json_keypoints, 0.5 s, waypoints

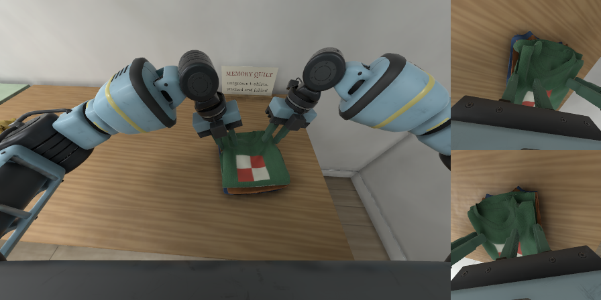R 523 -139 889, -3 28 -96, 12 -95 -28, 30. L 502 -7 891, 3 -28 -96, 11 -95 29, 31. Base. Head 0 52. Camera 213 0 1226, 62 0 -79, 0 -100 0
{"right": {"points": [526.5, -172.9, 1003.7, 520.0, -115.6, 895.6, 525.8, -163.1, 881.6]}, "left": {"points": [497.9, 26.6, 1006.3, 504.6, -31.5, 898.5, 499.1, 16.5, 884.1]}, "base": [0.0, 0.0, 0.000], "head": [0.001, 0.906]}

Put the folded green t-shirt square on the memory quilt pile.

{"right": {"points": [525.9, -167.8, 999.0, 519.6, -111.1, 890.5, 525.4, -158.7, 876.8]}, "left": {"points": [498.6, 20.3, 1002.8, 505.4, -35.3, 893.8, 499.4, 13.0, 880.4]}, "base": [0.0, -0.1, 0.000], "head": [0.004, 0.906]}
